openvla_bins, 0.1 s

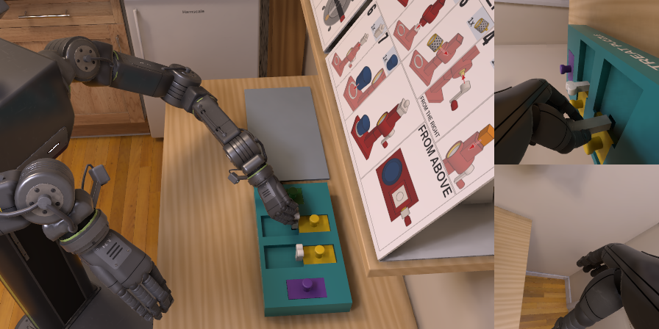R -156 175 748, 0 65 76, 87 37 -32, 81, tips 13 -10 103, 18 89 104, 3 90 105, -11 90 102, -24 88 86. L 110 124 1233, 72 45 54, -5 -73 68, 3, tips 13 -28 104, 13 -50 105, 6 -38 53, -9 -36 47, -18 -35 42. Base. Camera 1093, 0 -65 -76

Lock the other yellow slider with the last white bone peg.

128 128 128 128 128 128 255 128 128 128 128 128 128 128 128 128 128 128 128 128 128 128 128 129 129 128 128 128 0 128 128 128 128 128 128 128 128 128 128 128 128 128 128 128 128 128 128
